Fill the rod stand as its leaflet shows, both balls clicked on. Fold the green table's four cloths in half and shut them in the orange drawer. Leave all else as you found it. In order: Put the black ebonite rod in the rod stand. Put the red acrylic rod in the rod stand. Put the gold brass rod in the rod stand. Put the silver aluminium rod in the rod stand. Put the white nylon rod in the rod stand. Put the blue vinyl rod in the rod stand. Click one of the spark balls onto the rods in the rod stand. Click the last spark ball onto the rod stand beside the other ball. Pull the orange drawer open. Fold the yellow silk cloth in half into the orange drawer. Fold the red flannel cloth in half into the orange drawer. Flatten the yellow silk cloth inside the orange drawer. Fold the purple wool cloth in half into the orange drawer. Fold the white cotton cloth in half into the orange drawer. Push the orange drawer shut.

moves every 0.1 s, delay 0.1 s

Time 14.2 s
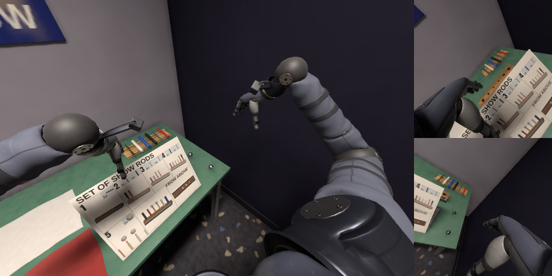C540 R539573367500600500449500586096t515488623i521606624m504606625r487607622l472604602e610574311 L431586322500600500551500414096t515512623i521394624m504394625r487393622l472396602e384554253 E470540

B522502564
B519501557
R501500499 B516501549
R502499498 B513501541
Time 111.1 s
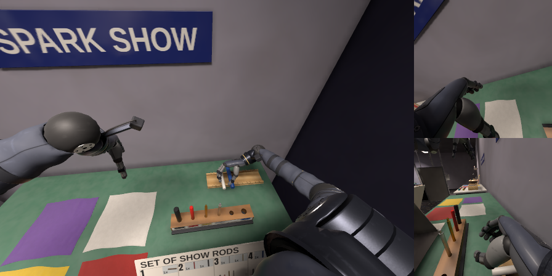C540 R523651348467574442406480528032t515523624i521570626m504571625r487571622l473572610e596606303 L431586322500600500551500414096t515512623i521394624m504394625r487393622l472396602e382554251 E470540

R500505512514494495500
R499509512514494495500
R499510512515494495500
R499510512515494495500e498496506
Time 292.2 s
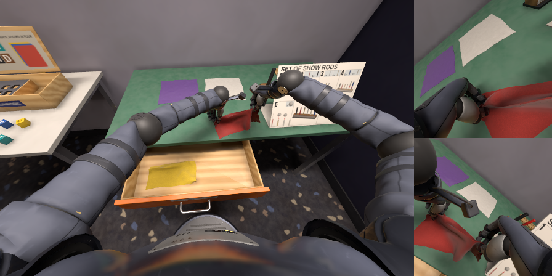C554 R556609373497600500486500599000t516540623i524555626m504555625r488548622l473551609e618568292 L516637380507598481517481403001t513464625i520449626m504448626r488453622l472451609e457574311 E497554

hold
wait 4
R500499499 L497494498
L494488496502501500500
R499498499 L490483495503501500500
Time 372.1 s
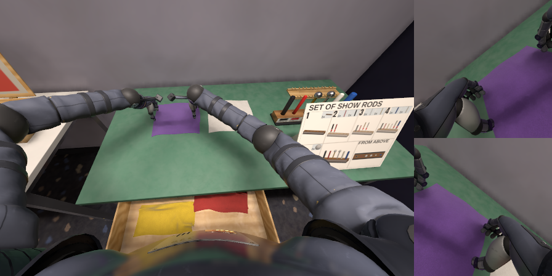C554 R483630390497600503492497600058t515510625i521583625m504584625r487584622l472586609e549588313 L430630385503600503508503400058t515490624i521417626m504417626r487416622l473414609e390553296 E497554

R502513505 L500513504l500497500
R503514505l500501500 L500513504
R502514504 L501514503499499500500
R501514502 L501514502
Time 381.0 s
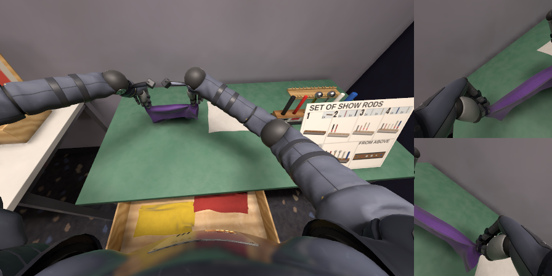C554 R484608381496600506492494600000t515537625i522548625m505548626r487547622l473549609e555584315 L430609376503600505509505401000t515464626i521451625m504451626r487453621l473451610e383542288 E497554

R499489482501500500500 L499488482501500500500
R499491485501500500500 L499491486501500500500
R500493489501500500500 L500494490
L500497495
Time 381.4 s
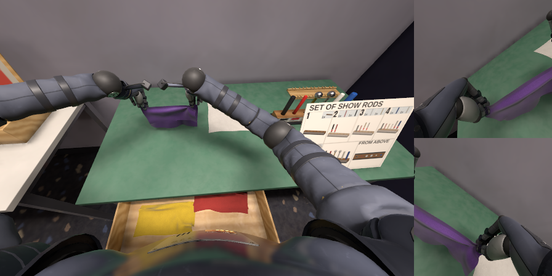C554 R483604374496600508492492599000t515537625i522548625m505548626r487547622l473549609e557585314 L430604370502600508509508401000t515464626i521451625m504451626r487453621l473451610e379541282 E497554

L500499498
R500500500
hold
hold
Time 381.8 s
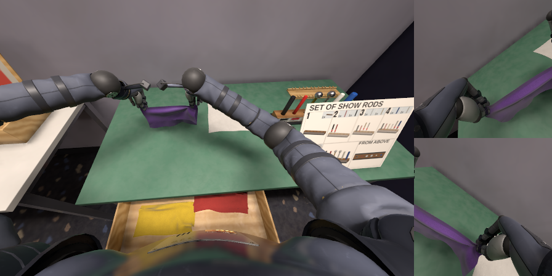C554 R483604373496600508492492599000t515537625i522548625m505548626r487547622l473549609e557585314 L430603369502600508509508401000t515464626i521451625m504451626r487453621l473451610e378541281 E497554

hold
hold
hold
hold
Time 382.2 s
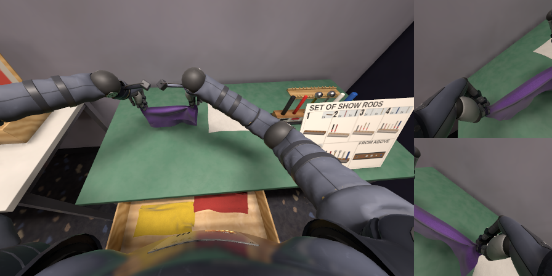C554 R483604373496600508492492599000t515537625i522548625m505548626r487547622l473549609e557585314 L430603369502600508509507401000t515464626i521451625m504451626r487453621l473451610e378541281 E497554

hold
hold
B495500500
B484500500
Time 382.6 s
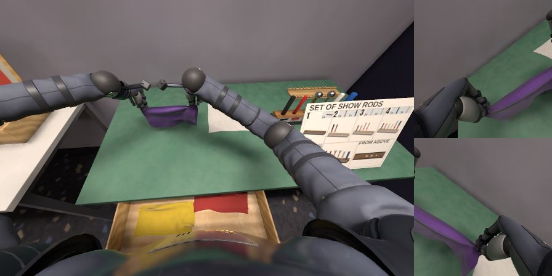C554 R483604373496600508492492599000t515537625i522548625m505548626r487547622l473549609e557585314 L430603369502600508509507401000t515464626i521451625m504451626r487453621l473451610e378541281 E497554

B471500500
B460500500
B450500500
L500498497501500500500 B442500500
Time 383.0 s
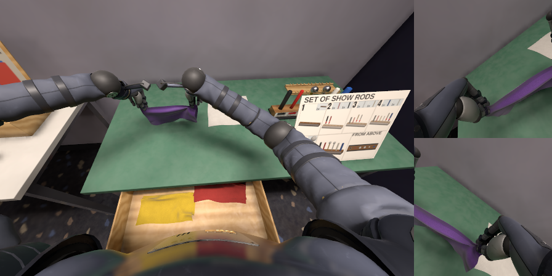C554 R483604373496600507492492599000t515537625i522548625m505548626r487547622l473549609e557585316 L430604369502600507509507401000t515464626i521451625m504451626r487453621l473451610e378541284 E497554

B437500499
B435500499
B435500499
B438500500
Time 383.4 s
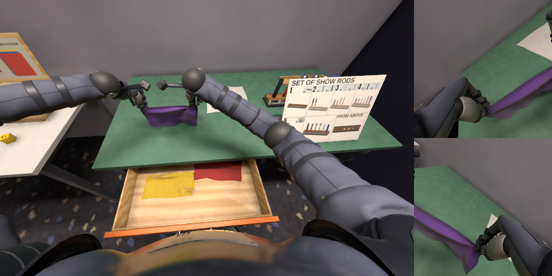C554 R483604373496600508492492599000t515537625i522548625m505548626r487547622l473549609e557585318 L430603369502600508509508401000t515464626i521451625m504451626r487453621l473451610e378541285 E497554

B443500500
L500501502 B450500500
B460500500
B472500500
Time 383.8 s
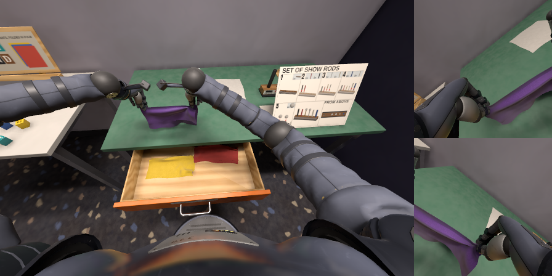C554 R483603373496600508492492599000t515537625i522548625m505548626r487547622l473549609e557585317 L430603369502600508509508401000t515464626i521451625m504451626r487453621l473451610e378541284 E497554

B484500500
hold
hold
hold
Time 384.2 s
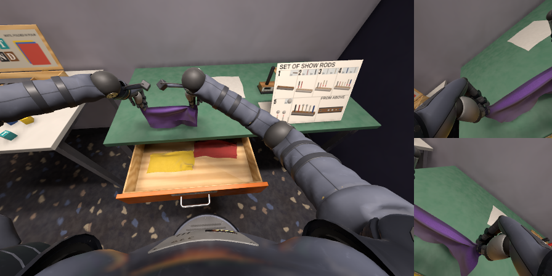C554 R483603373496600508492492599000t515537625i522548625m505548626r487547622l473549609e557585314 L430603369502600508509508401000t515464626i521451625m504451626r487453621l473451610e378541281 E497554

hold
hold
hold
L500500500
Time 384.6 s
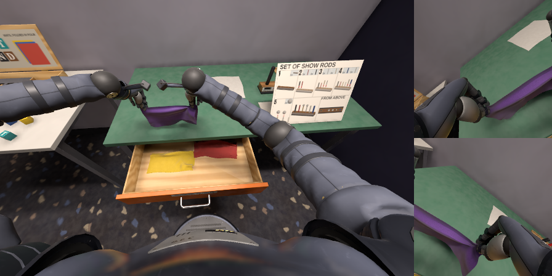C554 R483603373496600508492492599000t515537625i522548625m505548626r487547622l473549609e557585314 L430603369502600508509508401000t515464626i521451625m504451626r487453621l473451610e378541282 E497554

hold
hold
hold
hold
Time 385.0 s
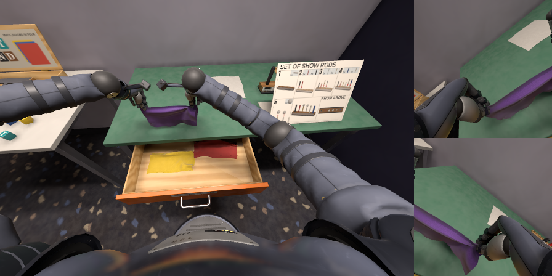C554 R483604373496600508492492599000t515537625i522548625m505548626r487547622l473549609e557585314 L430604369502600508509508401000t515464626i521451625m504451626r487453621l473451610e378541281 E497554

hold
hold
hold
hold
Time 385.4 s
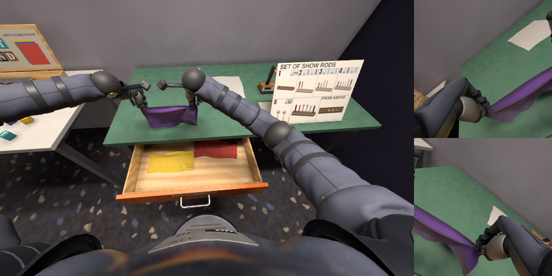C554 R483604373496600508492492599000t515537625i522548625m505548626r487547622l473549609e557585314 L430604369502600508509508401000t515464626i521451625m504451626r487453621l473451610e378541281 E497554

hold
hold
hold
hold
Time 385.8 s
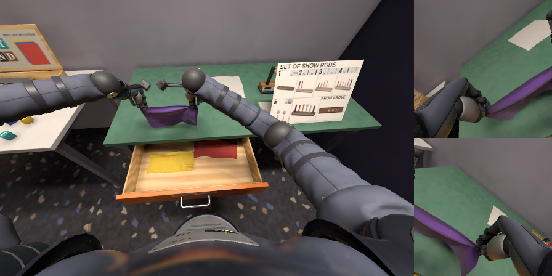C554 R483604373496600508492492599000t515537625i522548625m505548626r487547622l473549609e557585314 L430604369502600508509508401000t515464626i521451625m504451626r487453621l473451610e378541281 E497554

hold
hold
hold
hold
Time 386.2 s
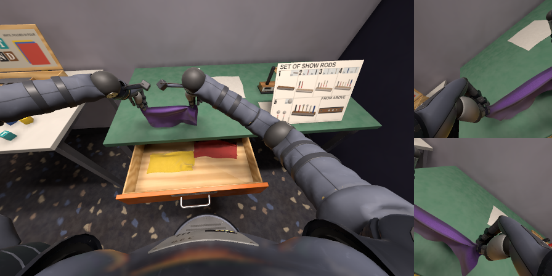C554 R483604373496600508492492599000t515537625i522548625m505548626r487547622l473549609e557585314 L430604369502600508509508401000t515464626i521451625m504451626r487453621l473451610e378541281 E497554

hold
hold
hold
hold
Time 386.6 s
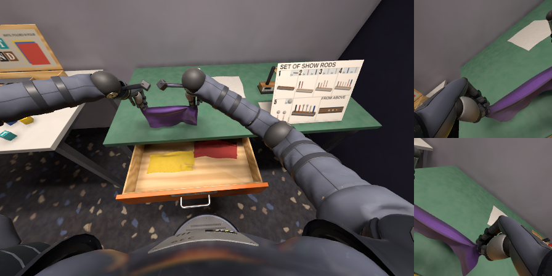C554 R483604373496600508492492599000t515537625i522548625m505548626r487547622l473549609e557585314 L430604369502600508509508401000t515464626i521451625m504451626r487453621l473451610e378541281 E497554

hold
hold
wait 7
R499500491 L499500491
R498501481 L498501481
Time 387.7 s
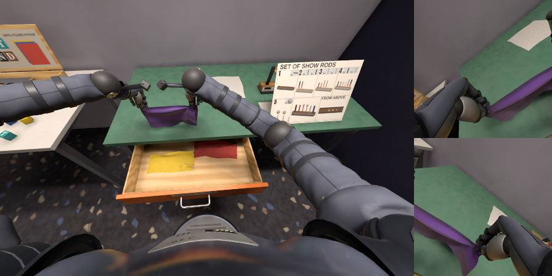C554 R483604373496600508492492599000t515537625i522548625m505548626r487547622l473549609e557585314 L430604369502600508509508401000t515464626i521451625m504451626r487453621l473451610e378541281 E497554

R496501472499500500500 L496500472499500500500
R495501466 L495501466
R495501464 L494501464499500500500
R495502464498499500500e502502499 L495502464
